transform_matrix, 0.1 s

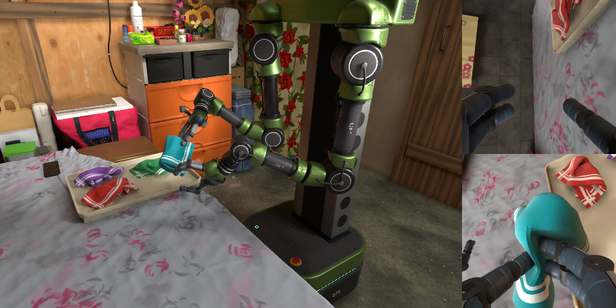R 442 -265 708, 71 19 -68, -4 -95 -31, 3, tips 0 -12 144, 12 7 147, -12 9 145. L 540 -63 660, 84 -49 -21, -18 11 -98, 49, tips 0 34 146, 12 -33 147, -12 -33 146. Base. Camera 900 842 1192, -48 -77 -41, -85 53 0
right matrix: 0.702 -0.039 0.711 0.442 -0.248 -0.949 0.193 -0.265 0.667 -0.312 -0.676 0.708; gripper: 0.003; thumb: 0.000 -0.012 0.144; index: 0.012 0.007 0.147; middle: -0.012 0.009 0.145
left matrix: -0.505 -0.178 0.845 0.540 -0.863 0.111 -0.493 -0.063 -0.006 -0.978 -0.209 0.660; gripper: 0.049; thumb: 0.000 0.034 0.146; index: 0.012 -0.033 0.147; middle: -0.012 -0.033 0.146
base: 0.000 0.000 0.000

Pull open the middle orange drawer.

right matrix: 0.702 -0.040 0.711 0.442 -0.249 -0.949 0.193 -0.265 0.667 -0.312 -0.676 0.708; gripper: 0.000; thumb: 0.000 0.014 0.129; index: 0.012 -0.016 0.135; middle: -0.012 -0.009 0.136
left matrix: -0.505 -0.178 0.845 0.539 -0.863 0.111 -0.493 -0.062 -0.006 -0.978 -0.210 0.659; index: 0.012 -0.033 0.146
